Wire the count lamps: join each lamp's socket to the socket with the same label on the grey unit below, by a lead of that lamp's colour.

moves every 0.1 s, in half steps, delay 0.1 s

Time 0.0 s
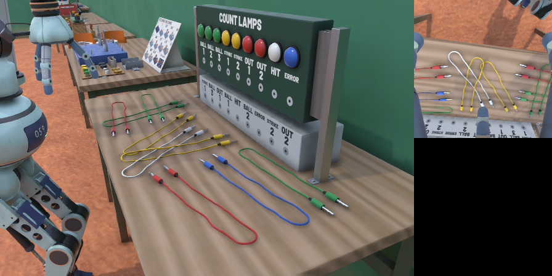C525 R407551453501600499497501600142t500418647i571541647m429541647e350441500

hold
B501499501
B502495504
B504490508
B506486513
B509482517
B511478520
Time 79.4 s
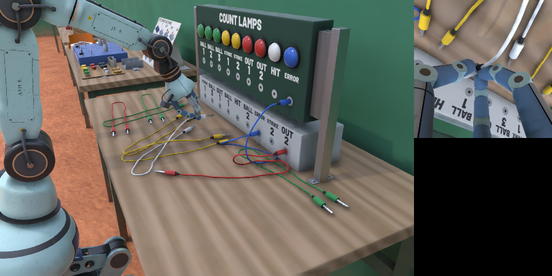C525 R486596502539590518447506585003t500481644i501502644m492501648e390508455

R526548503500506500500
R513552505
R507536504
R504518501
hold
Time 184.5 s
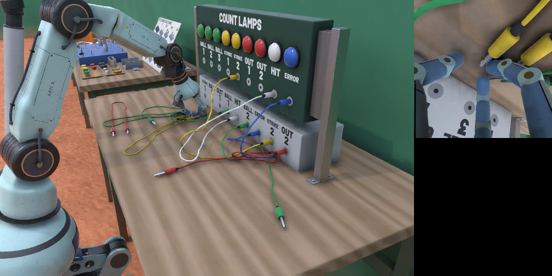C525 R486610543536590523438505578026t500465647i511507646m487508647e410516472

R475502491
R473500484
R474500480i501501501
R474500478
R474500478
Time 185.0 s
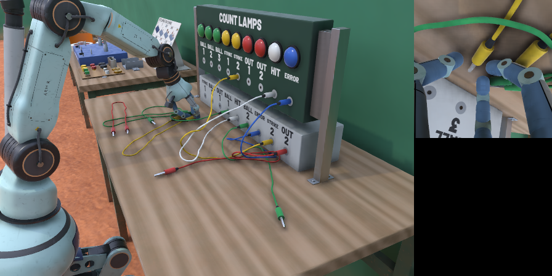C525 R480610540536590523438505578026t500465647i511507646m487508647e406514468

R475500481i501500501
R484500488
Ri502500501
hold
Ri503500501
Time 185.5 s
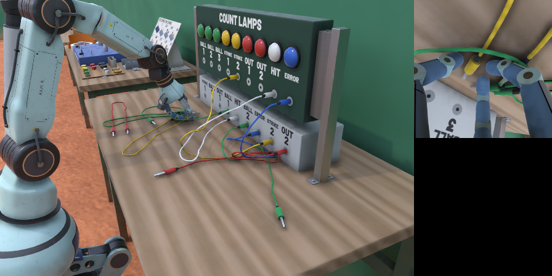C525 R475610536536590523438505578026t500465647i511507647m487508647e402512464

R500502500t500505500i495497500m505497500
R500506498500494500500
R501508496500490500500t500505500m505497500
R500508498500492500500t500505500i496498500m505497500
R500508500t500505500m505497500
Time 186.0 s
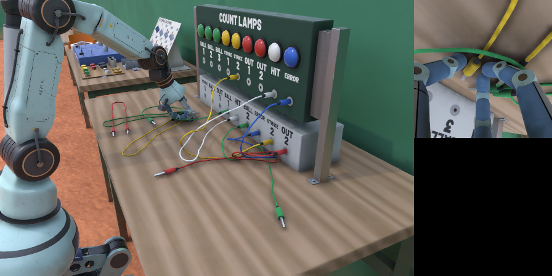C525 R475611536535590524435505576016t500469647i506504646m491505647e402512464

R500508500t500505500i499499501m505497499
Rt500506500
Rt500506500
Rt500508497i493496495m514494492
Rt500523488i475485478m531483474
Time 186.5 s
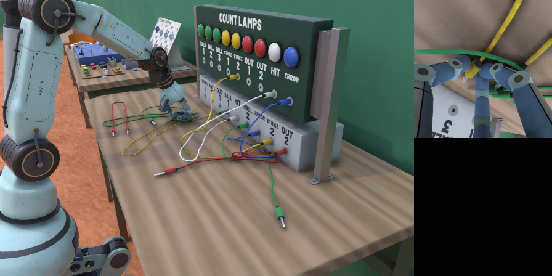C525 R475611535535590525434505575009t500475647i503502646m491504649e402512464

Rt500535477i463479457m543477453
Rt500537474i461478450m544477446
Ri461478451m544477446
Rt500535476
R498502500i462478452
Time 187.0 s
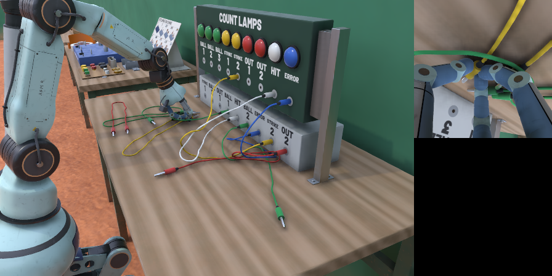C525 R475612536535590525434505574004t500479645i501501644m493501647e402512464

R492488498
R485470493
R479444485500502500500t500530481i465479460m542479455
R478424479t500525486i470482470m537482465
R489414473500508502500t500527485i468481468m538481463
